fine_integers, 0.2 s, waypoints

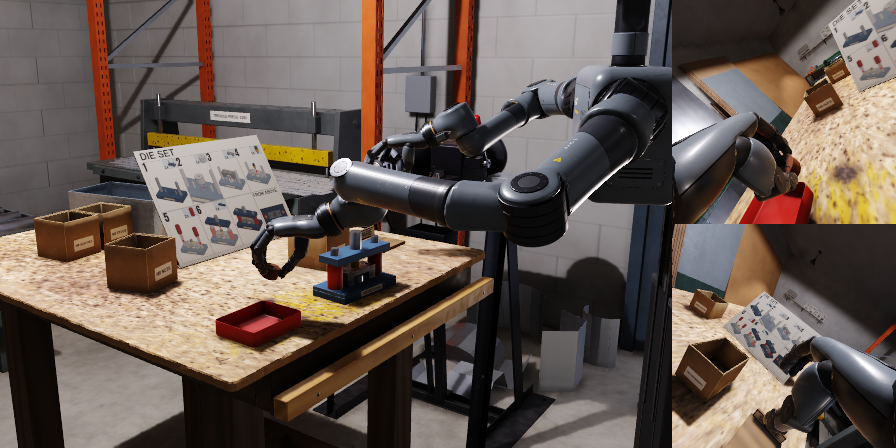R 549 -217 199, 38 0 -92, 92 -13 38, 63, tips 16 7 124, 27 86 125, 6 86 124, -13 40 67. L 699 245 99, 42 2 -91, -89 -17 -41, 23, tips 16 -25 123, 25 -65 125, 6 -65 125, -14 -59 121. Base. Camera 313 1459 499, 20 -95 -24, -98 -21 0
54851,-21739,19897,21440,18841,4307,6254,1631,712,12357,2712,8588,12480,560,8644,12430,-1311,4029,6672,69856,24458,9867,-21552,18135,-4564,2327,1647,-2514,12337,2513,-6477,12460,560,-6506,12474,-1365,-5910,12105,0,0,0

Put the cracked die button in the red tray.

54828,-21758,19908,21438,18836,4307,6239,1642,721,12359,2691,8609,12480,560,8649,12425,-1336,4079,6634,69852,29311,8643,-22238,17263,-4314,841,1949,-4714,11637,2415,-5311,12082,560,-5756,12196,-1383,-5902,12107,-6,-1,-1
